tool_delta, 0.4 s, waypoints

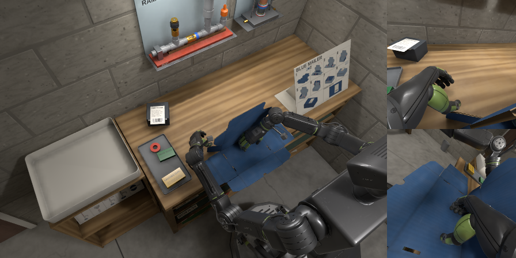R 305 1194 612, -1 100 0, -89 -1 -46, 65, tips 16 6 124, 22 86 125, 4 85 125, -12 87 122, -28 89 109. L 75 1158 631, 57 74 35, 53 -2 -85, 47, tips 15 -16 124, 21 -78 125, 4 -78 125, -12 -78 122, -27 -80 109. Base. Camera 1990, 0 86 51, 100 0 0

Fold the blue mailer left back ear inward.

R502496519501501500498t499504500i499500500m500500500r500500500l500501500 L488535490499505501503t500502500i500500500m500499500r500498500l500499500 B500500500
